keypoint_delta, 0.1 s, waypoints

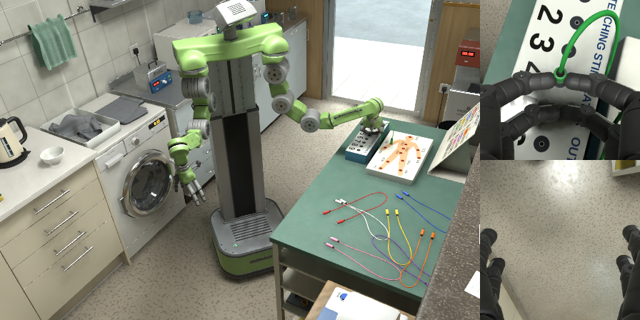R -334 1199 1471, 3 100 3, 71 0 -71, 126, tips 18 -74 147, 18 74 147, -18 74 147, -18 -74 147. L 583 1235 1933, 17 85 50, 95 0 -31, 6, tips 19 11 131, 18 -11 131, -18 -6 130, -18 6 130. Base. Camera 2111, -5 57 82, 100 9 0

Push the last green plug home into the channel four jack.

R500500500499499499501499502t500500500i500500500m500500500r500500500 L502502501489504496500504492t500491495i500514492m500511493r500488493 B500500500
